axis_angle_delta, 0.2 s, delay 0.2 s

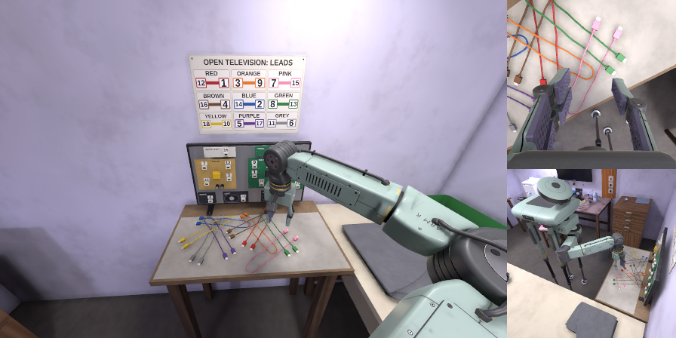R 681 -116 155, 14 -7 -99, -49 -87 0, 51. Base. Head -3 27. Camera 248 -5 566, 89 -5 -45, -5 -100 0

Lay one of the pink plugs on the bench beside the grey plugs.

position: 6.6 -5.2 -6.0; rotation: 0.21 0.28 -0.94 17.9; gripper: 4.6
base: 0.0 0.0 0.0
